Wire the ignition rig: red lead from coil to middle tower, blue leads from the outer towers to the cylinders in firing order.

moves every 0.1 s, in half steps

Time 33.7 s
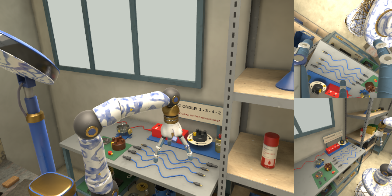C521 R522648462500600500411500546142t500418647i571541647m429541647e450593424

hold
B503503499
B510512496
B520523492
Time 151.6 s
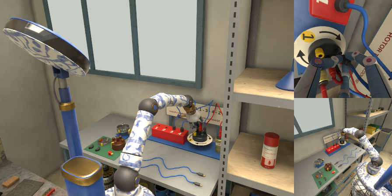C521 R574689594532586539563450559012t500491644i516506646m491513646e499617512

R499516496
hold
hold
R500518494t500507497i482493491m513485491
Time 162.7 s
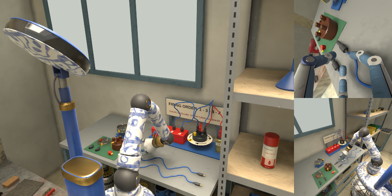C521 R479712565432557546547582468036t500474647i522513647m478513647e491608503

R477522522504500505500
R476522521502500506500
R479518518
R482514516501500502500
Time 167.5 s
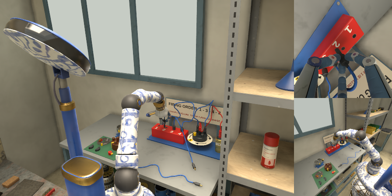C521 R521686612514587546529451582014t500485645i513505645m485505645e479611511

R509508519
R502502506
hold
hold
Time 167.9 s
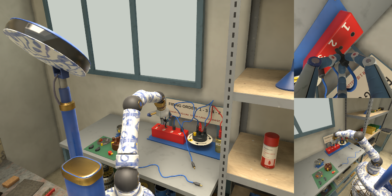C521 R522687614515587547529451582014t500485645i513505645m485505645e480614513

R500500500
R500500503
R499506511503496497500
R500512521505494496500
R503514521
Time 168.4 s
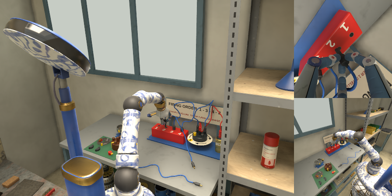C521 R522689617515586548527449582014t500485645i513505645m485505645e481615514

R506512516
R506510510
R505508506
R505506503
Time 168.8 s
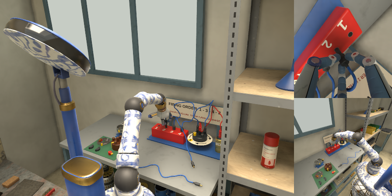C521 R523691619515586549526449582016t500485645i514505646m484505645e482617517

R505506503
R504506502
R500508500
R499510498
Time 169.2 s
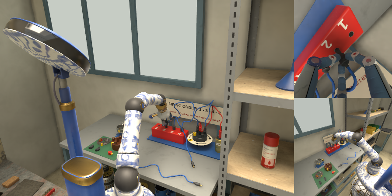C521 R524692620515586549526449582017t500485645i515506646m483505646e482618517

R499512498
R500508500
R500504500
hold
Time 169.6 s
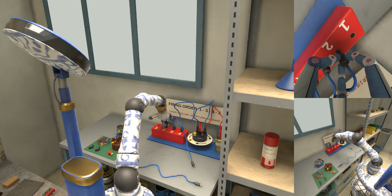C521 R524694620515586549526449582017t500485645i515506646m483506646e482618517

hold
R500508500t500516492i477489485m525490486
R500514500t500523486i469485476m533485477
R500518500t500523486i468484475m534485476
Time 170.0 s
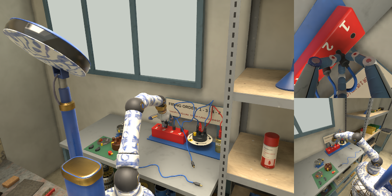C521 R524695620515586549526449582015t500487644i514506646m483506646e482618517

R500520500
R500524500
R500518500
R500522500
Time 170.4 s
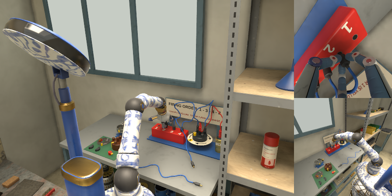C521 R524697619516586549526448581015t500488644i514507645m483507646e482618518

R501526502
R500530500
R498534501497500500500
R498538501
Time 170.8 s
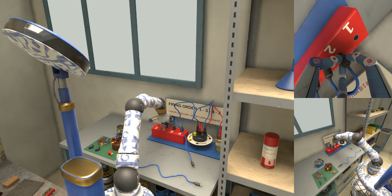C521 R524697619516585550526447581014t500490643i514508645m483508646e482618518

R500540503
R500528500
R501530502
R501532502
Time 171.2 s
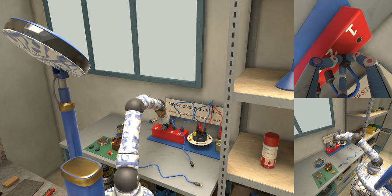C521 R524700619516585550526447581014t500490643i514509645m483508646e482619518

hold
R500530503
hold
R500528503
R501520502
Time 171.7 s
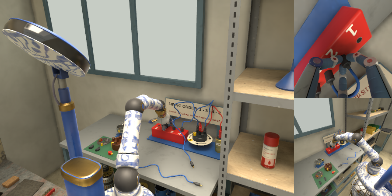C521 R524700619516585550526447581014t500491642i514509645m483509646e482619518

R500512500
R500504500
R500496500
R500494500
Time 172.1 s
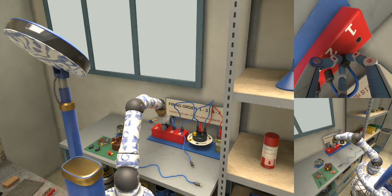C521 R524700619516586549526449582014t500489643i514507645m483507646e482619518

R499492498
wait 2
R500496497
R500498497t500515490i473486481m529486480
R499496498t500502497i488494493m514495492
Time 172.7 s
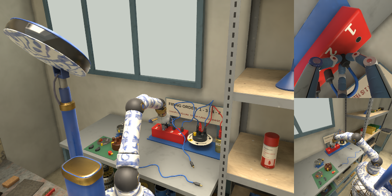C521 R524700619516586549526449582015t500489644i514507645m483507646e482619518

R499492496t500490502i503503500m499504500
R497480487t500487503i507506501m495506501
R493464477t500486504i508506501m495507501
R492448467t500493502i507505501
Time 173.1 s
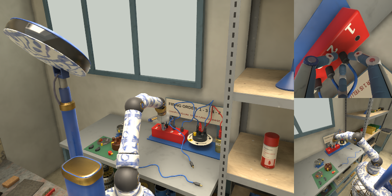C521 R523696617516586549526449582031t500476646i520511646m480511647e482616516

R494438460498500501500t500502500i499500500m501501500
R501424443489498499500t500508497i492495497m507496497
R510410426477496498500t500503499i498499500m500499500
R516414415463494500500t500503499i497498499m503497499e496482477
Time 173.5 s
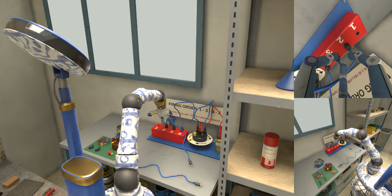C521 R523681605515589543524455586024t500480645i518510645m484510645e480608506

R526430411450492501500t500509497i489494495m512492494
R538446409443488502500t500501500i498499500m501499500
R549462407442488503500t500506498i491495497m507496497
R557482410441488506500t500494503i506504504m491505504
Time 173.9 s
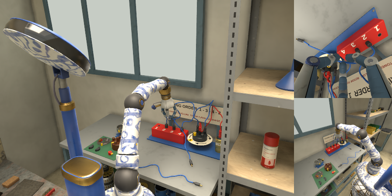C521 R530669585512599509517489598014t500483644i513508644m489506643e484610508

R563496414440488507500
R565516417440488507500i507504503
R565532417440486510500
R559556422444488512500
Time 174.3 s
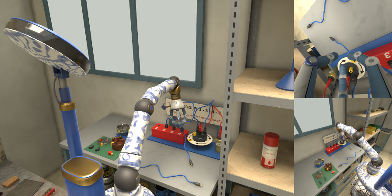C521 R544671567508595469506530595026t500479647i518511647m482510646e495622518

R552576429447488512500
R541594441451490511500
R532604454460492508500
R522602468474496507500
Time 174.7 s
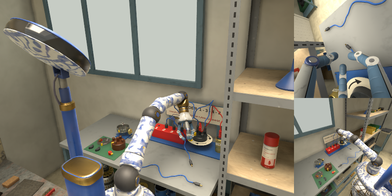C521 R553689553505580440496560580027t500479647i519511647m482510646e502636525

R513596475486498502500
R505580485
R502560493
R502534496
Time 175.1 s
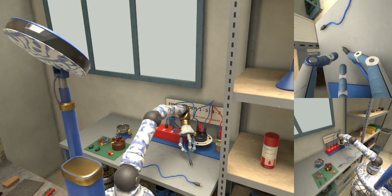C521 R555707549504575435495566575027t500479647i519511647m482510646e503641528

hold
hold
R498498501500500500500
hold
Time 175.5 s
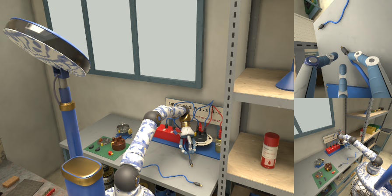C521 R555708549505576435495565576027t500479647i519511647m482510646e503642528

R500500500
R500502497e494500502
R502512490508500501500e489482496
R504520483514498501500
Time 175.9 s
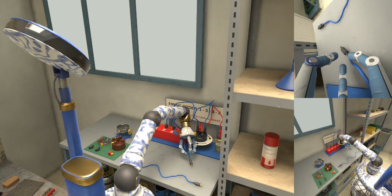C521 R555709549504577436495564577027t500479647i519511647m482510646e502640527

R503522479514498501500
R501522483511500501500
R501520486508500501500
R501514489
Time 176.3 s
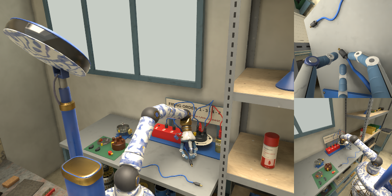C521 R555714545504582442494558581027t500479647i519511647m482510646e501634525

R500508494
hold
hold
hold
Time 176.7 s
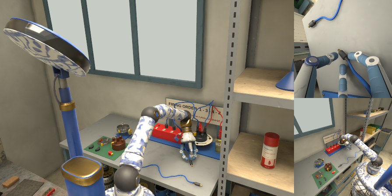C521 R555715544504582443494557582027t500479647i519511647m482510646e501634525

R499502493508496501500
R498506486517490501500
R500508484517490501500
R501512489511494501500
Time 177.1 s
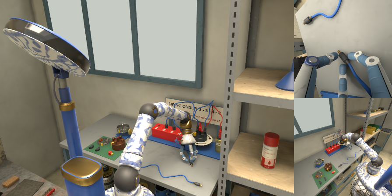C521 R555717542507587452489549587027t500479647i519511647m482510646e499628521

R501512492
R501510492t500503500i497498500m502499500
R502506496501500502500t500506500i495497500m504498500
R502504499
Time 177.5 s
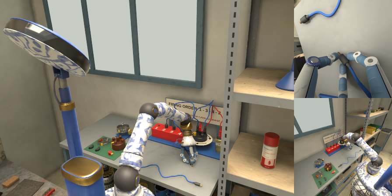C521 R555719541506588453488547587021t500482647i516509647m484509646e499627520

R500504500t500506500i495497500m504498500
Rt500501500i495497500m504498500
Ri499500500m502499500
R500504500t500505498i496498498m504498498
Rt500509496i492496495m508496496
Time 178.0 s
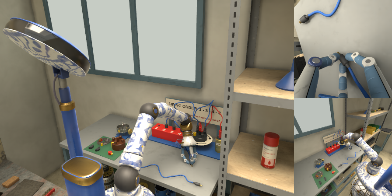C521 R555719541506588453488547587016t500483647i514507647m486508647e499627520

Rt500510496i490496495m508496496
Rt500510496i490495495m509495496
Rt500509496m509495495
R500500500t500510495i489494494m510494494
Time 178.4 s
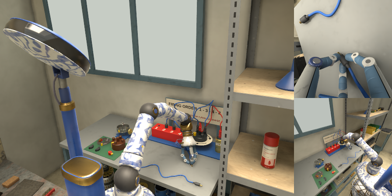C521 R555719541506588453488547587015t500485647i513507646m486507646e499627520

R500492500t500511495i487493493m512493493
R500480500502500499500
R498466501508504493500i487493492m512494493
R500456500515508490500
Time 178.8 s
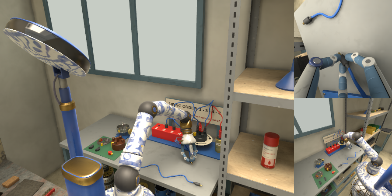C521 R555716541507589455490546588013t500486646i513507646m487507646e498624518

R503440503525512486500
R505428506532516482500
R506422510538522480500
R507420515543524479500
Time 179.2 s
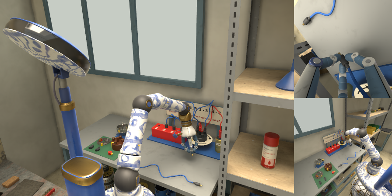C521 R556702543515596475505525597013t500486646i513507646m487507645e492611507

R513424521545526479500
R516428528547526481500
R520436535549526484500
R525444541551526485500
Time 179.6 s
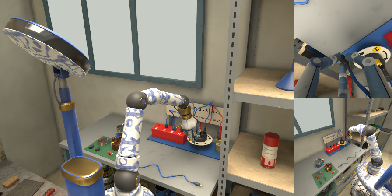C521 R561685551527596508528484595013t500486646i513507646m487507645e487602494

R530454550550524488500
R536464559552524489500
R541478565552522492500
R545490567547520493500
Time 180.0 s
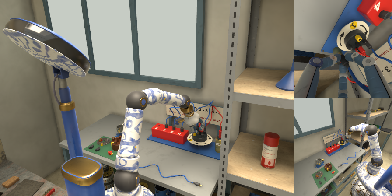C521 R569678565537586536541450576013t500486646i513506646m487507645e487600490

R544502563536514495500
R539512554524508497500i486494492m512495494
R534514542t500510495i487493493m512494494
R526516530504500499500
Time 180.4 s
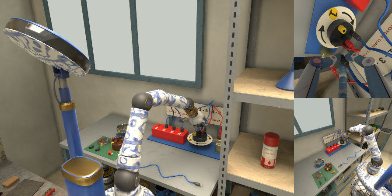C521 R576679575541579546545439566013t500486646i513507646m487507645e493603495

R513512518
hold
hold
hold
hold
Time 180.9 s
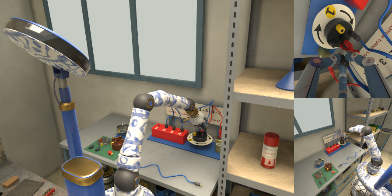C521 R578681577541579546544439565013t500486646i513506646m487507645e495605497

R501514502501500507500
R503526500501500513500
R506530500499498514500e519514513
R503524500499498511500e515512514
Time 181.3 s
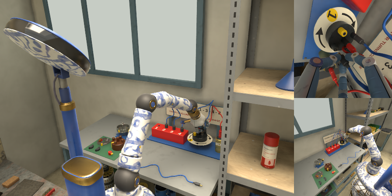C521 R578685577535581546548442566013t500486646i513506646m487507645e498607498

R498514501e508506506
R500504500
hold
hold
hold
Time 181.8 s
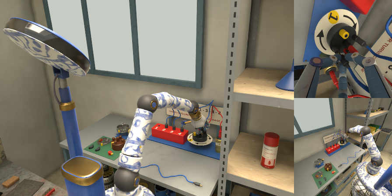C521 R578687577533582546549443566013t500486646i513507646m487507645e499608499

R500504500498502501500
R500508500498504504500
R498512501
R500512500
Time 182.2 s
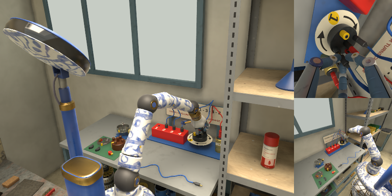C521 R578688577532583545552444565013t500486646i513507646m487507646e499608500

R500514500
R501516502
hold
hold
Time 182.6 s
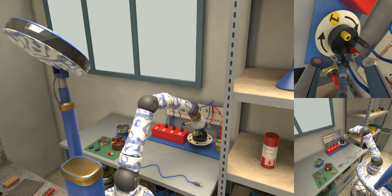C521 R578689577532583546551444565013t500488645i512508646m487508646e499608500

hold
R500512500t500515492i479487486m520488487
R500518500t500523485i470482475m530483476
R500520500t500524485i469482475m530482476
